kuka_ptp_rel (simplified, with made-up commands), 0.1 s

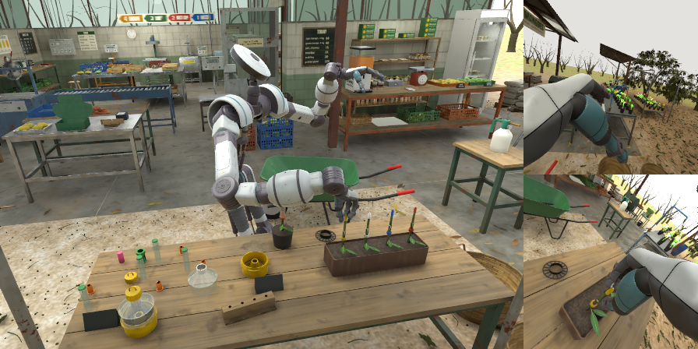R joints 59 49 -34 87 90 -80 -47, 723 -326 280, 1 3 -100, 36 93 4, 23, tips 21 36 153, 33 79 155, 9 80 154. L joints 46 61 13 135 35 -89 84, 591 450 713, 81 -20 -55, -49 -75 -44, 119, tips 21 13 152, 30 -130 154, 6 -130 154. Torso joints 540. Base. Camera 1054 -1535 1041, -48 77 -42, 85 52 -2

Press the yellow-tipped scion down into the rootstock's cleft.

R: PTP_REL {A1 2.12, A2 -0.65, A3 -1.54, A4 0.06, A5 -1.85, A6 -1.88, A7 1.84}
R: GRIP(23.5)
L: PTP_REL {A1 -0.06, A2 -0.03, A3 0.00, A4 -0.10, A5 -0.03, A6 0.10, A7 -0.05}
